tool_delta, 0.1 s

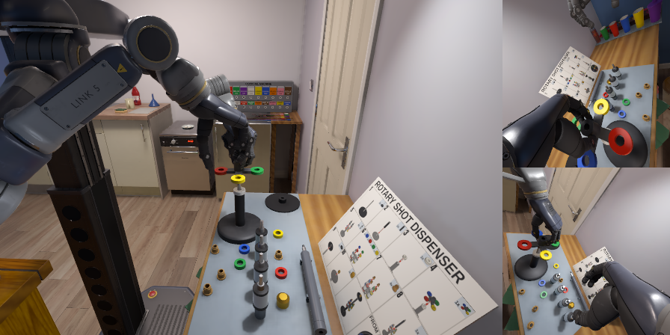R -55 194 467, 0 100 0, 83 0 55, 51, tips 15 14 124, 24 79 125, 7 80 125, -10 40 66, -21 39 59. L -37 302 701, 0 100 0, -70 0 72, 23, tips 15 -27 124, 24 -65 125, 6 -64 125, -10 -42 56, -22 -42 51. Base. Camera 565, 0 42 91, 100 0 0

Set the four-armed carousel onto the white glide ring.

R500500500500500500499t500500500i500500500m500500500r500500499l500500499 L500500503500500500485t502481494i499510497m500509496r500500500l500500500 B500500500
